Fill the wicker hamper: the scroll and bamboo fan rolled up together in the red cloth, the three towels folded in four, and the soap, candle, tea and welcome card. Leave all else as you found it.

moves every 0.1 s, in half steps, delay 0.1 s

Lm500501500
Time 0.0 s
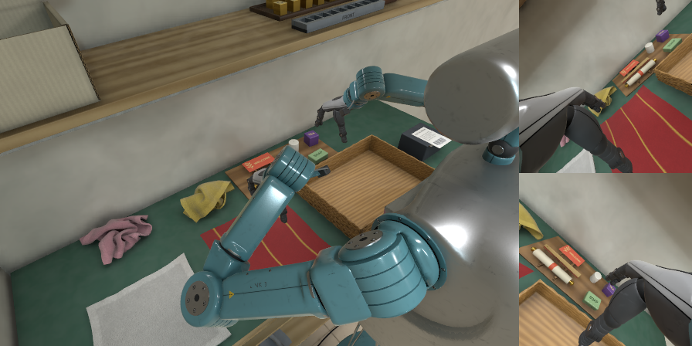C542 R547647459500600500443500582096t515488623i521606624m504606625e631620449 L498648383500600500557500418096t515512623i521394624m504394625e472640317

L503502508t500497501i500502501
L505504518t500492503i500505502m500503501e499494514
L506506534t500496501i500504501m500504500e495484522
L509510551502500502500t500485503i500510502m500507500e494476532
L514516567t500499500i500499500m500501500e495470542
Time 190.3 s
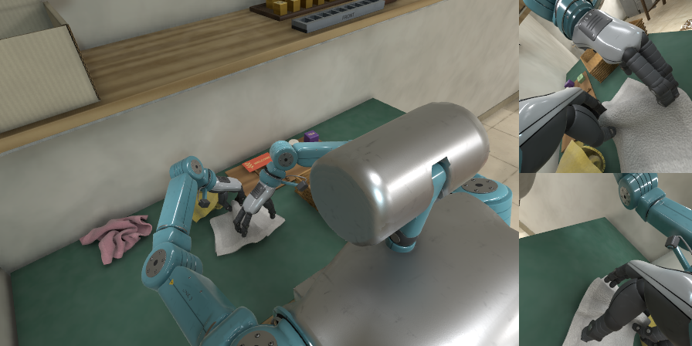C542 R488683396499600499418499443090t515495624i521599626m504599625e577641418 L468684415500600501417501444005t516461623i521440625m504442624e449642333

hold
hold
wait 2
R496500500t500499500i500501500m500501500
R492500501t501497500i500503500m500503500
R486502501
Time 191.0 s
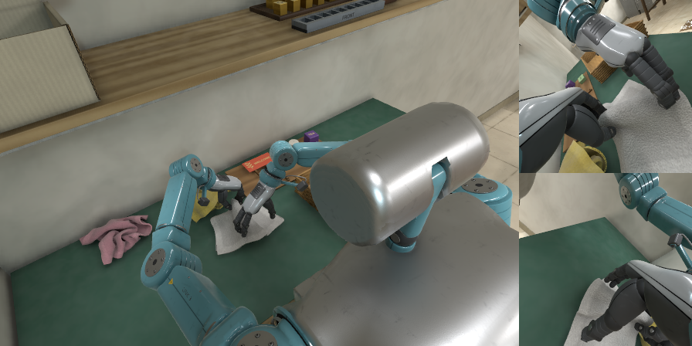C542 R488683396499600499418499443091t515494624i521600626m504600625e577641417 L468683415501600501418501443005t516461623i521440625m504442624e449641333

R482502501t500498500
R478504503t500497499i500503499m501504500
R476506504i500502499
R478510505t500497499i500503499m500504500
R482512507
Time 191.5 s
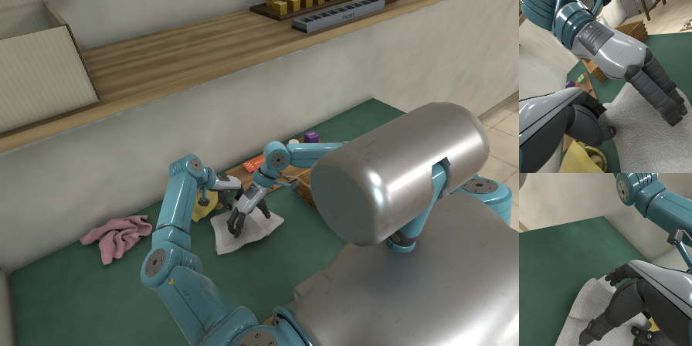C542 R482685397500600499418499443096t515489624i521604625m504605625e571641416 L468683415501600501417501443005t516461623i521440625m504442624e449641333

R484514507
R485516509
R487520509
R491524509
R494524504
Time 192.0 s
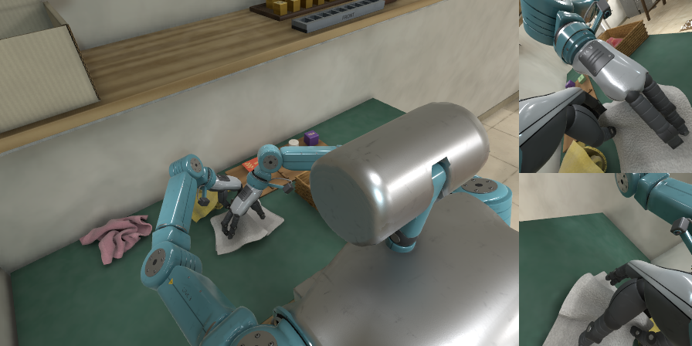C542 R479689399500600499418499443096t515488623i521606624m504606625e568643413 L468683415501600501417501444005t516461623i521440625m504442624e449641333

R498522502
R500522502e500504500
R500520502
R500514502
R500508500
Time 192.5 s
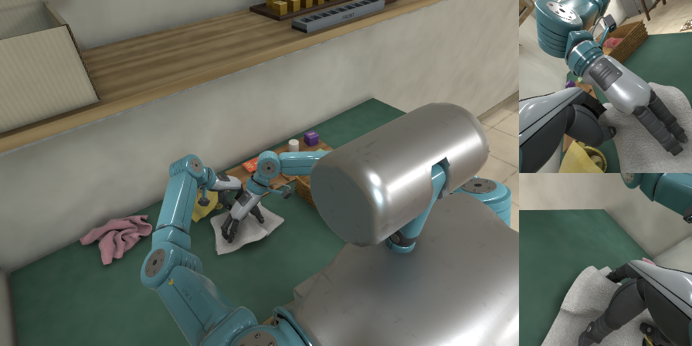C542 R478695400499600499418499443096t515488623i521606624m504606625e567645413 L468683415501600501418501443005t516461623i521440625m504442624e448642333

R500506500
hold
R500502500
hold
Rt500502501i500498501m500498500
Rt500503501i500497501m501497500
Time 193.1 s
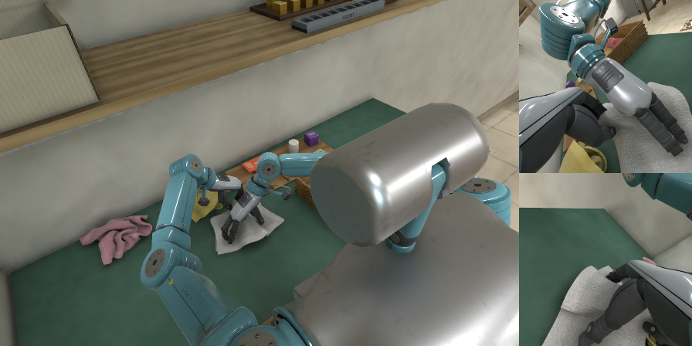C542 R478695400499600499418499443096t515488623i521606624m504606625e567645413 L468683415501600501418501443005t516461623i521440625m504442624e448642333

Rt500505502m500497500
Rt500503501i500498501m500498500
Rt500509502i500495501m500496500
Rt500515503i499490502m500494500
Rt500517504i499489503m500493501
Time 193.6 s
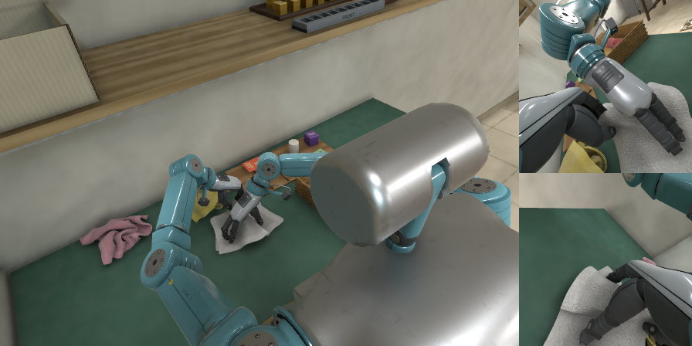C542 R478695400499600499418499443091t515494625i521599626m504603625e567645413 L468683415501600501417501444005t516461623i521440625m504442624e448642333

Rt500516503i500490502m500493501
Ri500492501m500494501
Rm500496500
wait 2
Rt501507500i500497500m500498500
hold
